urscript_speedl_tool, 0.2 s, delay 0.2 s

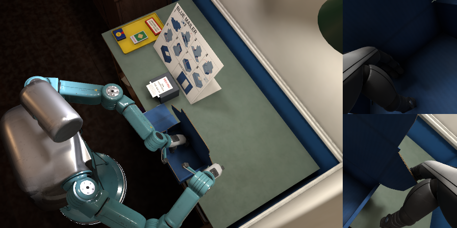R 163 1246 247, -16 99 4, 85 12 51, 75, tips 15 2 125, 21 93 125, 4 92 126. L 53 1389 402, 7 99 -8, -86 2 -51, 55, tips 15 -12 124, 21 -82 125, 4 -82 125. Base. Camera 1407, 1 92 39, 100 -1 0

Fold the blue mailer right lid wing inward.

speedl(in_tool([0.104, -0.076, 0.041, -0.24, 0.34, -0.21]), a=5) # right
rq_move(57) # right
set_thumb([0.000, 0.000, 0.000]) # right
set_index([0.000, 0.000, 0.000]) # right
set_middle([0.000, 0.000, 0.000]) # right
speedl(in_tool([0.000, 0.000, 0.000, 0.00, 0.00, 0.00]), a=5) # left
rq_move(103) # left
set_thumb([0.003, 0.004, 0.005]) # left
set_index([0.000, 0.000, 0.000]) # left
set_middle([0.000, 0.000, 0.000]) # left
set_base([0.000, 0.000, 0.00])
